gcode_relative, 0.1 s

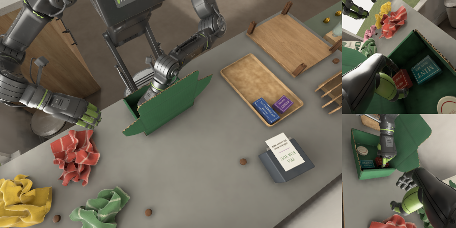R 339 -354 173, 5 7 -100, 68 73 8, 41, tips 15 19 124, 21 75 125, 4 75 125, -13 76 122, -27 78 109. L 395 -157 53, 17 2 -98, -5 100 1, 29, tips 16 -16 124, 14 -76 126, 6 -45 62, -10 -43 56, -22 -42 51. Base. Camera 713 -220 741, -36 16 -92, 53 84 -6

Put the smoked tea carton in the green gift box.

T1 G91 G1 X0.0 Y0.0 Z0.0 A0.0 B0.0 C0.0 S41.3
T2 G91 G1 X0.0 Y-0.2 Z-8.6 A0.0 B0.0 C0.0 S13.9
